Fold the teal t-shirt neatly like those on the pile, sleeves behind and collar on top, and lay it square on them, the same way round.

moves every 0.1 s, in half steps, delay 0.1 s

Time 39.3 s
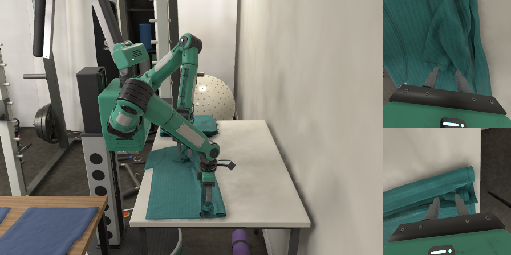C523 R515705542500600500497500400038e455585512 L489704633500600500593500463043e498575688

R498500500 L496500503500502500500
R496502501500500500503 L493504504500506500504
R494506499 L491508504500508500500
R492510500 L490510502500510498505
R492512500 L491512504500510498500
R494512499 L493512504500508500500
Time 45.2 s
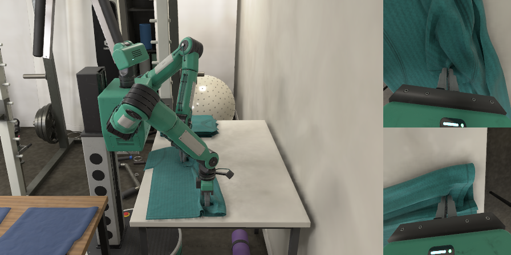C523 R513714541499600500496500400003e459589511 L487711633500600500587500451004e499578682

R505470503500498498500e488492500 L507452503500508500500
R507466503 L509446502500508500500
R507462503 L510442500500508500500e504486550
R507460503 L511440502500510502500e502486551
R507460503 L513440502500510502500
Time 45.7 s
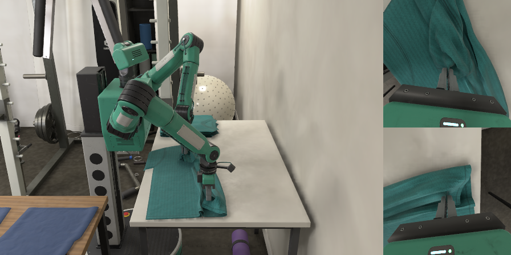C523 R515705541500600500497500400003e454585511 L490697634500600500583500445004e500573696

R507460503 L513440502500510500500
R507458503 L515440501500510500500
R507456503 L516438501500510500500
R507450505 L519432502500510500500
R507444505e483484507 L521426502500510500500
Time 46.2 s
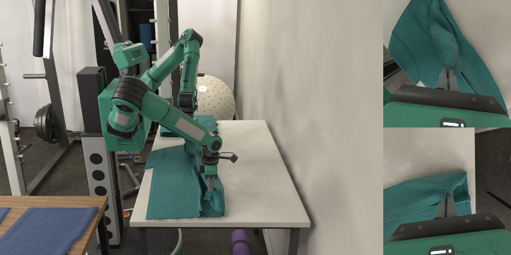C523 R518695541500600500497500400003e449583512 L494681634500600500578500437004e499571709

R507438505e480490502 L523422502500512500500
R509436502e475510487 L525420503500512500500
R511436502e479510486 L529418502500512500500e493492534
R509438502e485498499 L531416500500512500500e494494530
R511436504e491486508 L533418501500514500500e495496524
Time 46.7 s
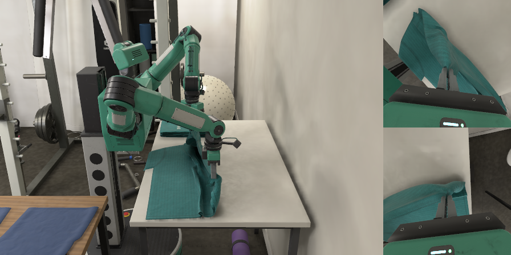C523 R521679542500600500497500400003e442582511 L502660634500600500571500429004e497569719

R511438504e494486511 L535424503500514500500e498500519
R511442504 L537430503500512500500e501502514
R513448504e500502498 L537436501500512500500e504504509
R513456504e504516489 L539444500500512500500e505506503
R515464503 L541454500500514500500e508508500
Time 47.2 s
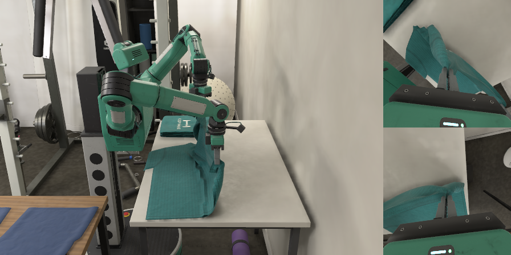C523 R524665542500600500497500400003e441580512 L511643634500600500563500422004e497569723

R517474503 L541468502500514500500e512510498
R517480505 L542480504500512500500
R521490504 L546490503500512498500
R525496503 L549496500500514498500
R531500502e532514498 L555500499500514500500
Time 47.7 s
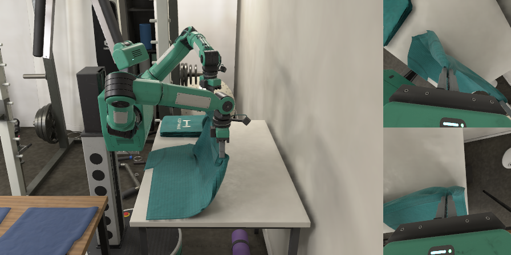C523 R530659543500600500497500400003e445579513 L524635634500600500553500415004e501573723

R533500503e537524492 L559502500500514500500
R537502503 L561502500500512498500
R537500503 L562500502500512498500
R535500503 L558502503500512500500e519522482
R533502501e535516501 L553504501500510498500
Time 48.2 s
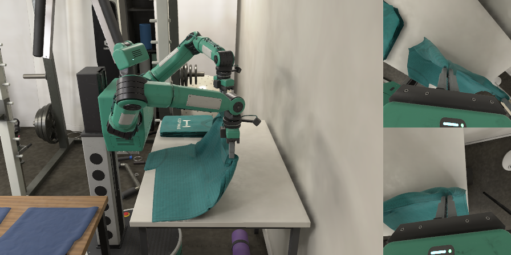C523 R538660543500600500497500400003e453582513 L539636634500600501543501410004e506578720

R531506500502500498500e535528493 L549508500500508498500
R528512498e534524497 L549514500500506498500
R529520500e536514507 L549524500500506500500
R531526502e541512512 L551532502500506500500
R531530504e542524504 L549540502500506500500
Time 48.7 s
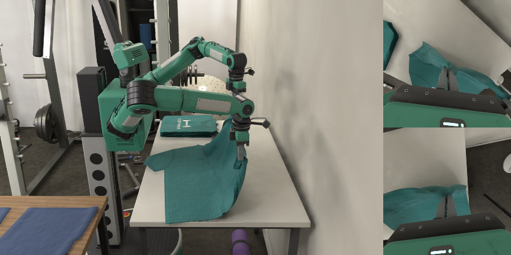C523 R548664543500600500497500400003e462587514 L554641634500600501536501407004e511586715

R529534502e540534496 L547544503500506498500
R526538499e538532498 L545546501
R524536499 L541544500500504498500
R521530502 L533540501
R517526503 L527534503498502500500
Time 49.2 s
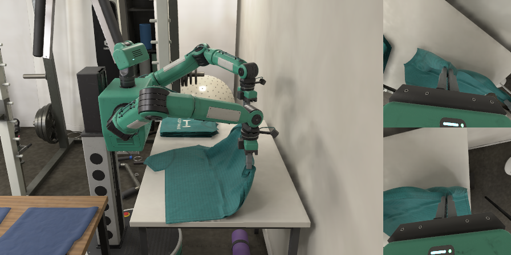C523 R556674542500600500497500400003e471593515 L567653634500600501532501405004e517594711

R511518502 L519524502498502500500
R506512501 L511514502500502498500
L502504502
L498500502
hold
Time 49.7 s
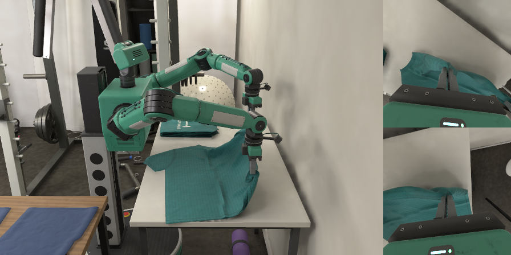C523 R559678542501600500497500400003e473594515 L571658634500600500532500405004e518597710

hold
hold
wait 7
R500500502 L501500504500502500500
R505502503 L505504505
R509506504 L511510506
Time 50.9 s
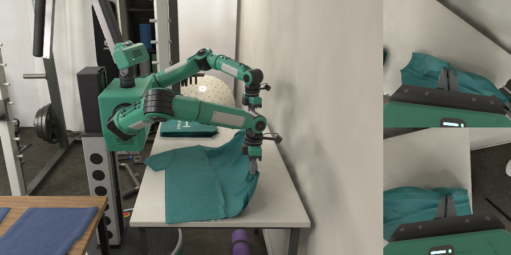C523 R559679542501600500497500400003e474594516 L572659634500600500531500405004e518598710

R515510505498498500500 L518514509500502498500
R519514504 L525520511501502496500
R522516506500496500500 L529524512501502496500
R524518505 L529526511501502496500e507520486
R526522505500498500500 L531526512501502496500e507520486
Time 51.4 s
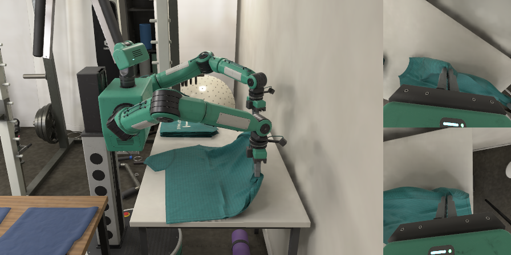C523 R565683543500600500499500400003e480596519 L579665636502600501530500404004e520602709

R526520505500498500500 L531528514501502496500e508524488
R524520505500496500500 L531528514501502494500
R522520506 L529528511
R520518506 L524524509501502496500
R519516504500498498500 L522526510501504496500
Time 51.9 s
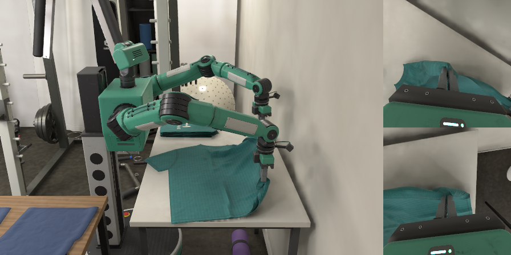C523 R571689544499600500501500400003e487600522 L587673639506600502528500404004e522608707

R517518505 L522526508501504494500
R519520504500498498500 L522528508501502494500
R520520506498498500500 L520530508501502494500
R520520506498498500500 L522530510501502494500
R518520509500496500500 L522530510501502494500e505522487
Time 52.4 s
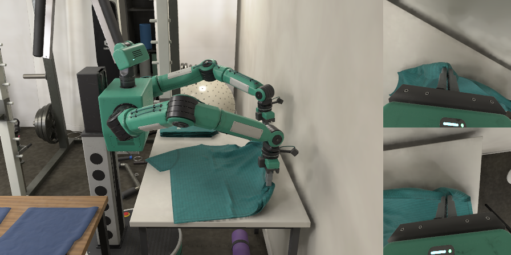C523 R577695545499600499503499400003e492604526 L593681640511599503526500403004e524613706

R518520507 L520530508501502494500e505520485
R515520505 L517526505501502494500
R513516504 L516522507501502494500
R511512504500498498500 L511518506501502494500
R507506505 L507514505
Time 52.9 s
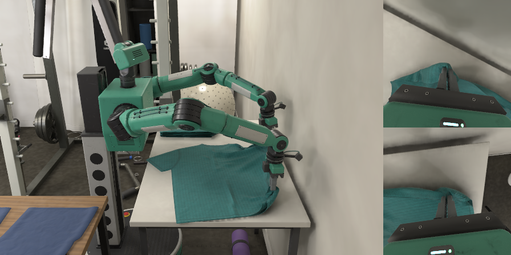C523 R582700546500600500505500400003e497608528 L598688642516599504525500403004e525616705

R503504504 L505508503
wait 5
R498498502
hold
hold
hold
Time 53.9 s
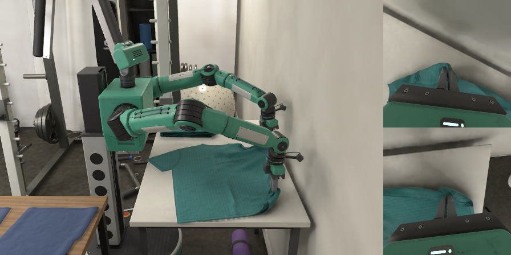C523 R582701546500600500505500400003e497608529 L599689642516599504525500403004e525618704

L496498503
R496496501 L493496504
L488496502
R492496502 L480492502
R490496502500498498500 L472490502502498500500
R488496500 L464488501502496500500
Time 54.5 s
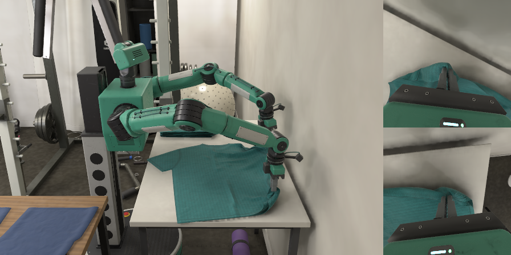C523 R582701546500600500506500400003e497608529 L597689642517599504525500403004e525616706

R486496501502498498500 L455490501500496500500
R486494501501498496500 L451488500500496500500e493474514
R484494501499498496500 L449488500500494500500e492472510
R484494499499498496500 L445486499e492474512
R484496499501498496500 L443488501500496500500e493478516
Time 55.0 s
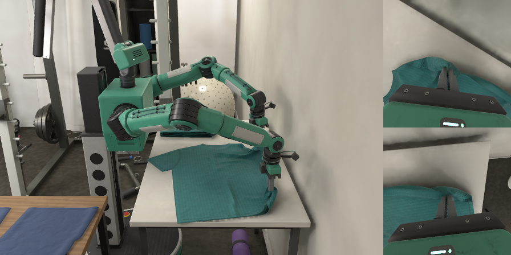C523 R578701546504600500508500400003e493606525 L583686641517598505529500404004e522607711

R484494501501498496500 L445488501500494500500e493480514
R484494499499498496500 L445492501500494500500e492480510
R484496499499498496500 L447492499500496502500e491480506
R484498499501498496500 L449496500500494502500
R484498501501500496500 L451498500500494500500
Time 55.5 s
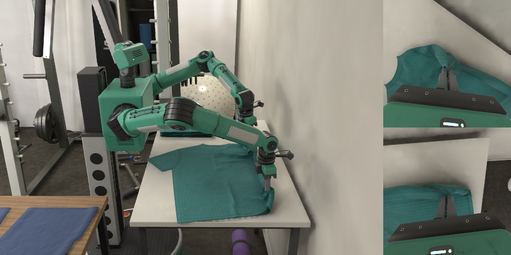C523 R574700545507600501509500400003e488604521 L570684640517598507534501406004e519600715

R484498501499500494500 L453502499500496500500
R482500502499500494500 L453504499500496500500
R482502500501500496500 L451508500500494500500
R482504500501500496500 L449510500500494500500e495490497
R482504500501500494500 L451514500498494500500e495488495
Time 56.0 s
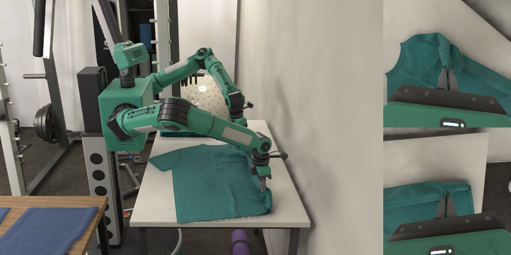C523 R570701545512599501509500400003e484603518 L557686640517598507538500408004e518596716

R482504500 L453514499498494500500
R484506499499500496500 L453516499500494502500
R484508501499500496500 L455516499500494502500
R484508499501500496500 L459518500500494500500
R484506499501500496500 L459520500500494500500
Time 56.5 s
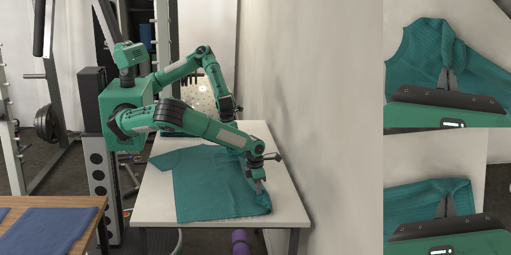C523 R566704545516599502509500400003e480603515 L546690639516598508543500410004e517594714

R484508499499500496500 L459526500500494500500
R484510501499498496500 L461530500500494500500
R486512501 L462534502500494500500e502506479
R486512501502500498500 L465534499500494500500
R488510500 L469530500500494500500
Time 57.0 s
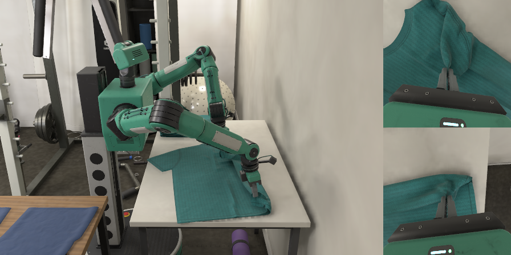C523 R562707544519598502509500400003e478604513 L536699638515598509548500412004e517595710

R490508500500500498500 L476524501500496500500
R492504502 L484516501
L492508502
hold
R498498500
